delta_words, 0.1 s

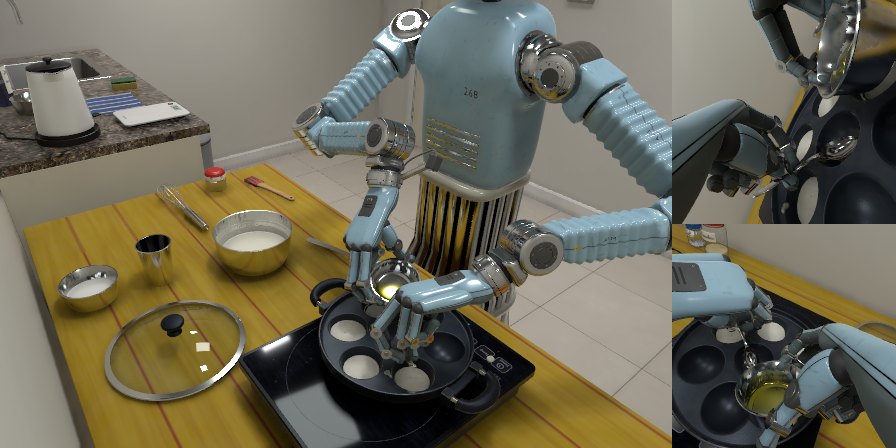R 99 521 678, 51 86 -2, -63 36 -69, 83, tips 16 35 127, 27 137 127, 7 132 127, -10 65 58, -22 62 51. L 107 549 534, -10 93 -34, 99 12 2, 4, tips 16 -76 126, 25 -96 127, 6 -96 127, -9 -63 66, -20 -61 58. Camera 1458, 0 52 86, 100 0 0

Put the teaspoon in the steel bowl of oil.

R right 0 close 15t501510502i499490500m500492499r500500500l501500500 L left 1 up 8 tipnear 4 ccw 1 close 4t500498499i500502500m501501499r500500499l501500500
